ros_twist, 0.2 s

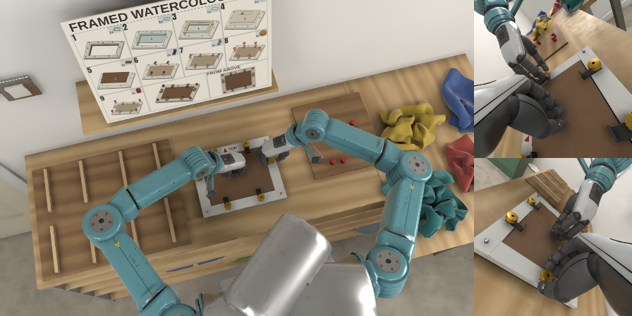R 516 -109 857, 1 0 -100, 16 99 0, 21, tips 18 29 124, 24 65 126, 6 65 125. L 503 19 852, 0 0 -100, -26 97 0, 6, tips 15 -36 124, 24 -57 125, 6 -57 125. Base. Camera 65 119 2159, 35 -9 -93, -25 -97 0

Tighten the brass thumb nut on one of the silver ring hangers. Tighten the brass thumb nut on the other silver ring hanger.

right_twist: {linear: {x: 0.000, y: 0.000, z: 0.000}, angular: {x: 0.01, y: 0.03, z: 0.13}}
right_gripper: {position: 0.021}
right_thumb: {thumb_x: 0.000, thumb_y: 0.000, thumb_z: 0.000}
right_index: {index_x: 0.000, index_y: 0.000, index_z: 0.000}
right_middle: {middle_x: 0.000, middle_y: 0.000, middle_z: 0.000}
left_twist: {linear: {x: 0.000, y: 0.000, z: 0.000}, angular: {x: 0.00, y: 0.00, z: 0.00}}
left_gripper: {position: 0.006}
left_thumb: {thumb_x: 0.000, thumb_y: 0.000, thumb_z: 0.000}
left_index: {index_x: 0.000, index_y: 0.000, index_z: 0.000}
left_middle: {middle_x: 0.000, middle_y: 0.000, middle_z: 0.000}
cmd_vel: {linear: {x: 0.000, y: 0.000}, angular: {z: 0.00}}
